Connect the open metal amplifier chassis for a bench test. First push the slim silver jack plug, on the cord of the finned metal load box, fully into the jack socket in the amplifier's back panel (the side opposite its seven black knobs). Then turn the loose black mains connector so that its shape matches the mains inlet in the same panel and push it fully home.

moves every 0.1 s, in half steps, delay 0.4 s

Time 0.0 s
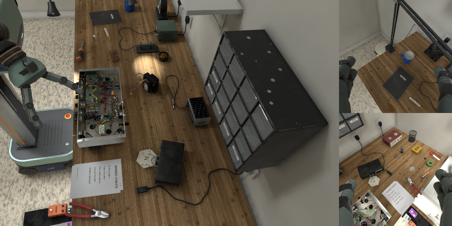C554 R434638351562568460447499415126t500425646i512574647m488574647e357649329 L387638632538569562586497450126t500575645i512426647m488426647e295636596

R498498498 L498498498
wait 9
R498498500
R498500502
R501500504502498498500 L496498501
R505500505
R511500506504496497500
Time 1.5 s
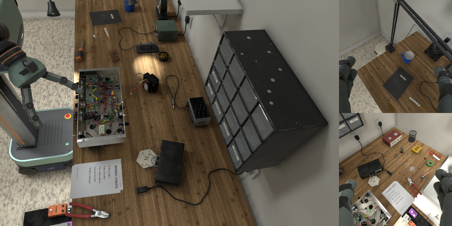C554 R434638351562568460447499415126t500425646i512574647m488574647e356648329 L387638632538569562586497450126t500575645i512426647m488426647e295636595

R512500508504496497500
R513502514506492497500
R517502515506492497500 L498498498
R522504519505492495500
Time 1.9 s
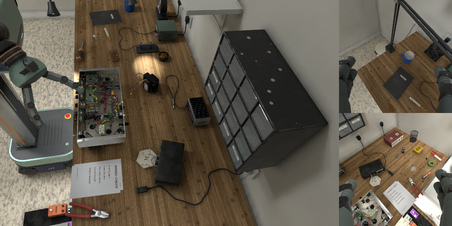C554 R436638352563568462448500415126t500425646i512574647m488574647e357649329 L388638632538569562586497450126t500575645i512426647m488426647e295636596

R522504521507492495500
R525504524509488492500
R527502526509488492500e512510500
R530504531511486492500
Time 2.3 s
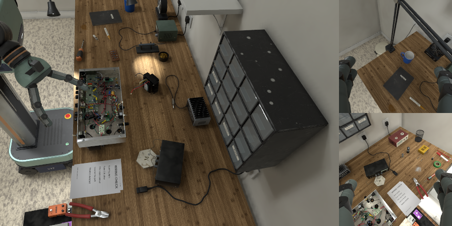C554 R439639355566568467452504412126t500425646i512574647m488574647e357648329 L388638632538569562586497450126t500575645i512426647m488426647e295636596

R528504532511488494500
R531504537515486491500 L496498501
R531504537515486491500
R534504541517484491500
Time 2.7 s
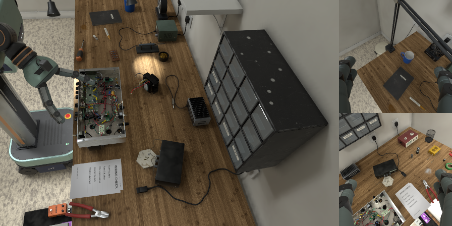C554 R445640360571566476459511409126t500425646i512574647m488574647e360650330 L388638632538569562586497450126t500575645i512426647m488426647e295636596

R536504542517484491500
R534502545519484491500 L496498499
R531500547520484488500
R531498551524484488500e514514502
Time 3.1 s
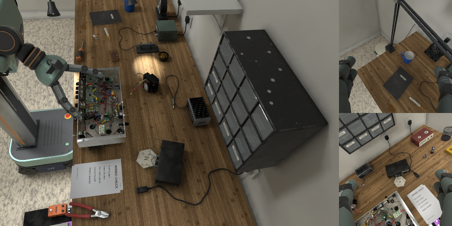C554 R452641368576564490469523408126t500425646i512574647m488574647e362651330 L387638632538569562586497450126t500575645i512426647m488426647e295635595

R534498553527484489500e506504501
R531498549527484489500e504498501
R527494552527484489500e509510503
R527492550528484487500e510510500
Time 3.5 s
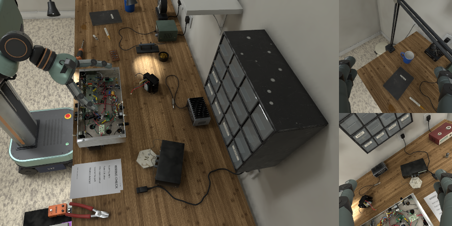C554 R459642378581558508482537409126t500425646i512574647m488574647e363653330 L387638632538569562586497450126t500575645i512426647m488426647e295636596

R527490550532484488500e511510502
R527488550534484488500e509512503
R524484545534486488500e510510500
R521482541536488488500e510512500
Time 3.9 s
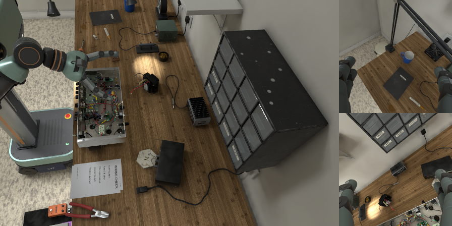C554 R466641389583549527495554416126t500425646i512574647m488574647e364652330 L387638632538569562586497450126t500575645i512426647m488426647e295636596

R521480537538488487500e508512501
R520478531538490487500e506512501
R519476525540490487500e508514501
R517474517542492487500e508516501
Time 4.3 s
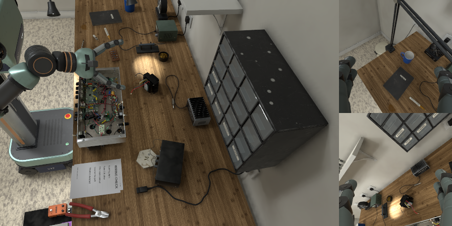C554 R472639399582533546508573432126t500425646i512574647m488574647e366654330 L387638632538569562586497450126t500575645i512426647m488426647e295636596

R516472509544494486500e508514501
R514472502544494486500e508514501
R515472493546496486500e506514501
R515474483546498486500e506514501
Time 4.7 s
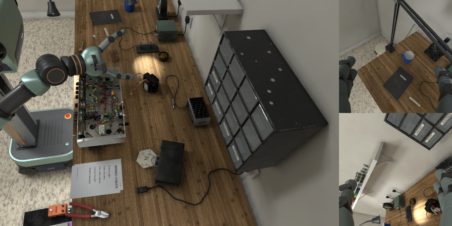C554 R476634406581511558520587456126t500425646i512574647m488574647e368657331 L387638632538569562586497450126t500575645i512426647m488426647e295636596

R514474475548500485500e504514501
R512476461548504485500e504516501 Le500500500
R507480456548504484500e502516502
R506486442548506485500e504516501
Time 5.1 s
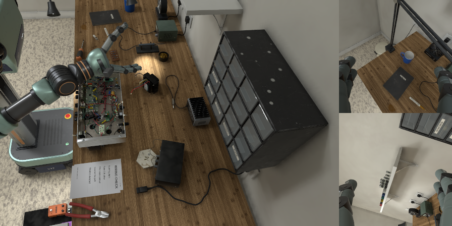C554 R480628406578485560529595486126t500425646i512574647m488574647e369660331 L387638632538569562586497450126t500575645i512426647m488426647e295636596

R504488432550508485500e502514500 Le500498500
R499492425550510483500e502518500
R493494416554512482500e502518502
R488498409560510483500e500522500
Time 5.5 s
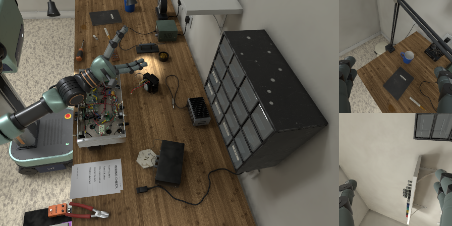C554 R482623398576458548539590517126t500425646i512574647m488574647e370663331 L387638632538569562586497450126t500575645i512426647m488426647e295636595

R478496398566506480500e500524502
R469494390575502477500e502528500
R457492382589494472500
R447488381602482466500
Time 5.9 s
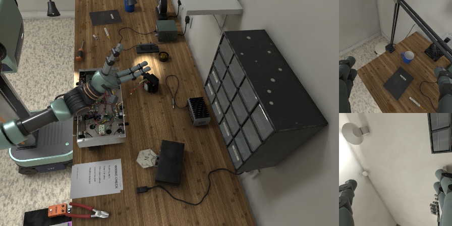C554 R483622382573436524550574545126t500425646i512574647m488574647e370666331 L387638632538569562586497450126t500575645i512426647m488426647e295636595

R443486392605472459500
R446486410597464453500
R450488423594460447500
R457492439588458446500
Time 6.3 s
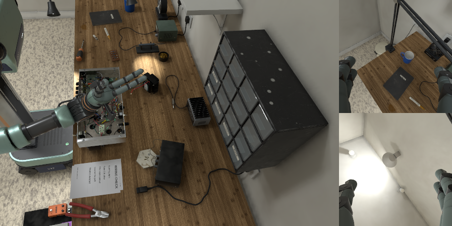C554 R476621358561423484558530576126t500425646i512574647m488574647e370672332 L387638632538569562586497450126t500575645i512426647m488426647e295636596

R462496448585456442500
R470502455581458441500
R479508461581458441500
R488516468583460441500
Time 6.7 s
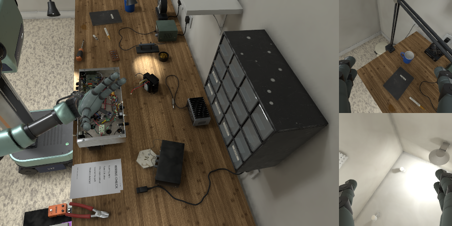C554 R466619339546430445533456583126t500425646i512574647m488574647e373679334 L387638632538569562586497450126t500575645i512426647m488426647e295636596

R498524476585460440500
R509532484585462440500
R520536497588464444500
R532542509592466447500
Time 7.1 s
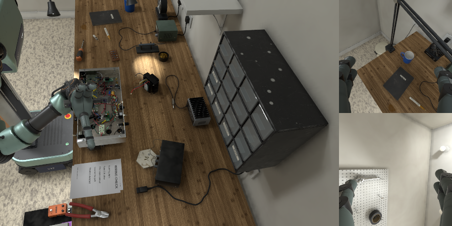C554 R461620330542452423484413546126t500425646i512574647m488574647e377683337 L387638632538569562586497450126t500575645i512426647m488426647e295636596

R545546527595466453500
R559550547595464461500
R569550569594462471500
R573548595587460487500
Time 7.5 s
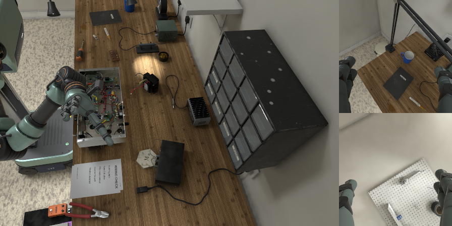C554 R465628328551485415444420480126t500425646i512574647m488574647e386687343 L387638632538569562586497450126t500575645i512426647m488426647e295636596

R577546614572456504500
R576544623547452516500 L498500500
R567544618519452525500
R560546609495450529500
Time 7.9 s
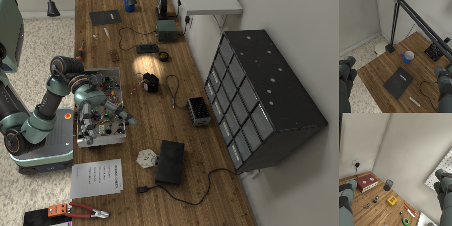C554 R478640339571523433441467426126t500425646i512574647m488574647e398689353 L387638632538569562586497450126t500575645i512426647m488426647e295636596

R549546593480452528500
R540544580474456525500
R533542571471460521500
R528540568471462517500
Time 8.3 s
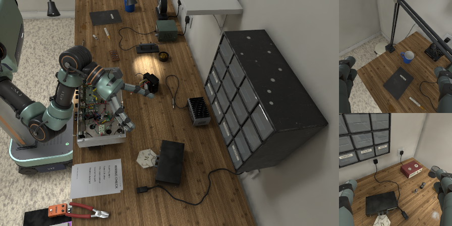C554 R494650365582548468472486405126t500425646i512574647m488574647e410691370 L388638632538569562586497450126t500575645i512426647m488426647e295637596

R524538565471462517500
R522538565471462517500
R519534564472462515500
R515534562472462513500
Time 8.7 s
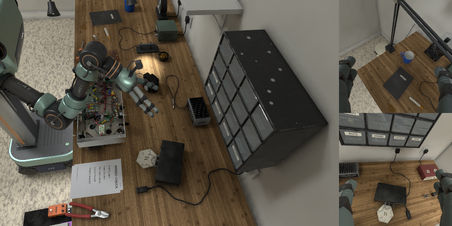C554 R502659382580558484506466406126t500425646i512574647m488574647e415693383 L387638632538569562586497450126t500575645i512426647m488426647e295637596

R513532563473462511500
R511530561475464510500
R509528561475464510500
R507526562475464508500
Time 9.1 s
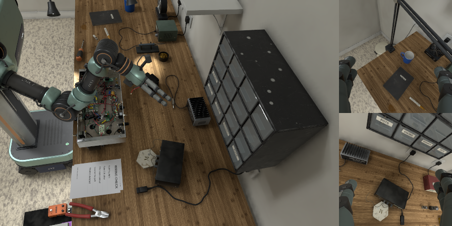C554 R507668396576564492534450421126t500425646i512574647m488574647e417695394 L387638633538569562586497450126t500575645i512426647m488426647e295637596

R504526560477466508500
R502524557479468508500
R502522557479468508500
R499520555481468505500
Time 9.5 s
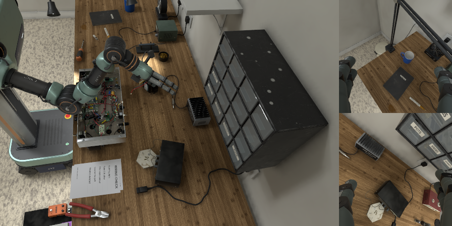C554 R509674409572569499557441443126t500425646i512574647m488574647e418696403 L387638632538569562586497450126t500575645i512426647m488426647e295637596

R499518553483470505500
R496518549483472505500
R496516545484472503500
R495514543486474502500
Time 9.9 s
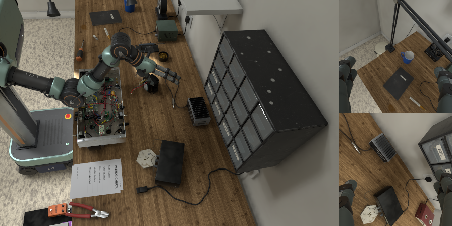C554 R510679422568573504571437468126t500425646i512574647m488574647e418696411 L387638633538569562586497450126t500575645i512426647m488426647e295637596

R495512539486476502500
R494510538486478502500
R494510534488478502500
R495508529490480502500
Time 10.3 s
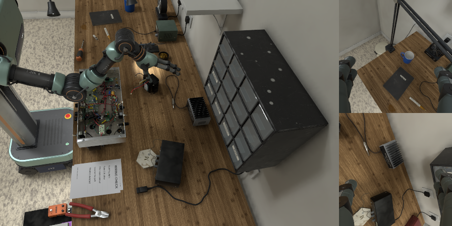C554 R510683432564576509577436490126t500425646i512574647m488574647e418696417 L387639633538569562586497450126t500575645i512426647m488426647e295637596

R495506527492484501500
R494504523492486501500
R494506521494486501500
R495504517494488501500
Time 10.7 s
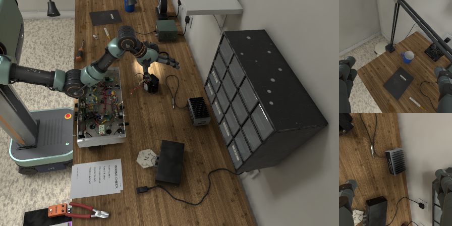C554 R509686440561578512578438509126t500425646i512574647m488574647e417695422 L387639633538569562586497450126t500575645i512426647m488426647e295637596

R496504513496492501500
R495500509496494501500
R497500507498496500500
hold
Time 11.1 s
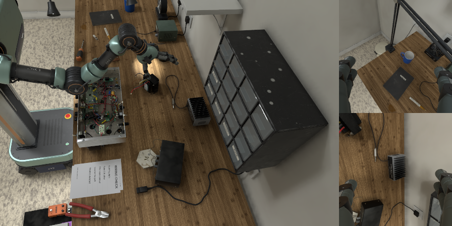C554 R508688446559579514577439520126t500425646i512574647m488574647e417695425 L387639633538569562586497450126t500575645i512426647m488426647e295637596

R498500500500498500500
hold
hold
hold
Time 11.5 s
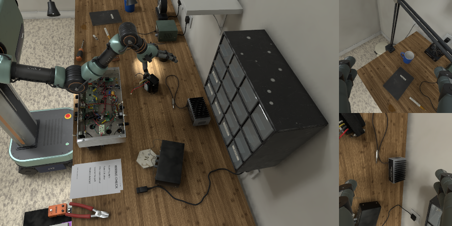C554 R508688448558580514576440525126t500425646i512574647m488574647e416695426 L387639633538569562586497450126t500575645i512426647m488426647e295637596

hold
R497498496
R497496494
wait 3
R523516506501498496500
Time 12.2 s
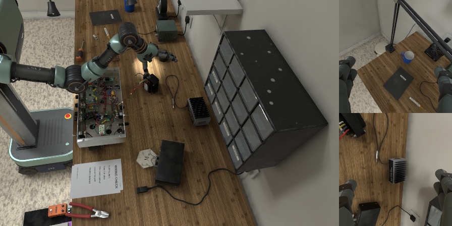C554 R507688448558580514576440525126t500425646i512574647m488574647e416695426 L387638633538569562586497450126t500575645i512426647m488426647e295637596

R552536517503496491500
R576560527504496489500
R587574534508494486500
R587592534509494484500
R578598529509496482500
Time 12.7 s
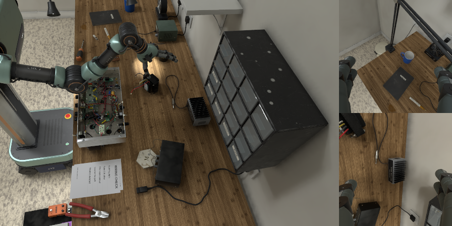C554 R511690449559579515575439526126t500425646i512574647m488574647e417695426 L387638633538569562586497450126t500575645i512426647m488426647e295637596

R563604525509498482500
R554610521509500480500
R537604514509500482500
R521586506508502486500
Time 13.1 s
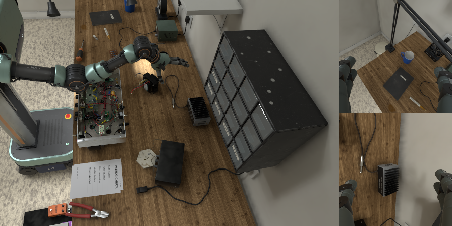C554 R528706456565573521568432525126t500425646i512574647m488574647e418692426 L388639633538569562586497450126t500575645i512426647m488426647e295637596

R508550501505502491500
R502516500
R498500498
hold
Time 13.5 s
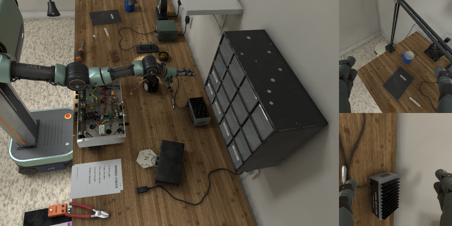C554 R539728460573564525560423521126t500425646i512574647m488574647e418690426 L388639633538569562586497450126t500575645i512426647m488426647e295637596

hold
hold
hold
hold
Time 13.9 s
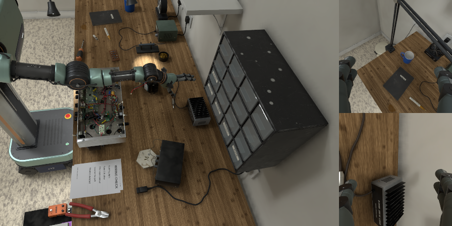C554 R540732461575561525558421520126t500425646i512574647m488574647e419689426 L387638633538569562586497450126t500575645i512426647m488426647e295637596

R493496497
hold
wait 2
R504508497503500493500
R510520496506500487500
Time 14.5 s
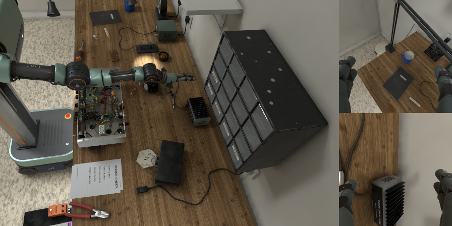C554 R539732460575561525558421520126t500425646i512574647m488574647e418691426 L387638633538569562586497450126t500575645i512426647m488426647e295637596

R507528493507500483500
R503528493507500481500
R497528494505500485500
R495520495502500489500
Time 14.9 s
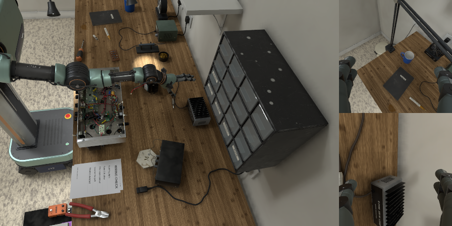C554 R541734460577558526555418518126t500425646i512574647m488574647e419690426 L387638633538569562586497450126t500575645i512426647m488426647e295637596

R493516495501500494500
R493512495501500496500
R493506497500500502500
R491502497499500506500
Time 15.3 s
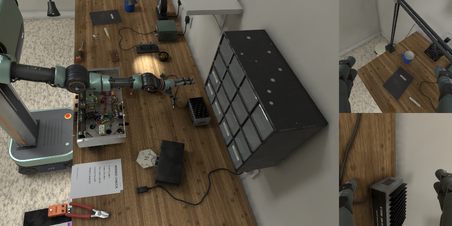C554 R542740460583548528546412515126t500425646i512574647m488574647e417694425 L387638633538569562586497450126t500575645i512426647m488426647e295637596

R489500494496500513500
R486504488493500517500
R483504483492500522500
R480506481492500524500t500498499
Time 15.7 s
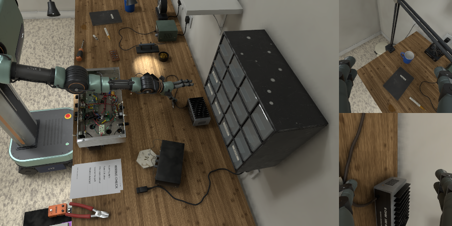C554 R541742460583548528546413515126t500425646i512574647m488574647e417694425 L387638633538569562586497450126t500575645i512426647m488426647e295637596

R478506479492500526500t500497499
R476506480492500526500
R472506479492500526500t500495498
R468506479492500524500
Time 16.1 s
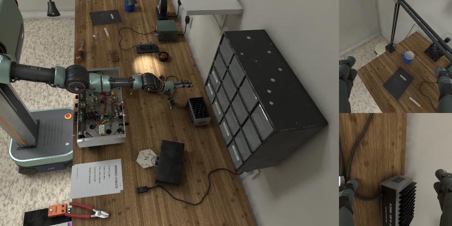C554 R538743457575561525558421520126t500427646i512574647m488574647e418693424 L387639633538569562586497450126t500575645i512426647m488426647e295637596

R466508478494500523500t500492497
R467510475494500523500t500492497
R472504477495500519500t500498499
R472504479495500515500t500501500
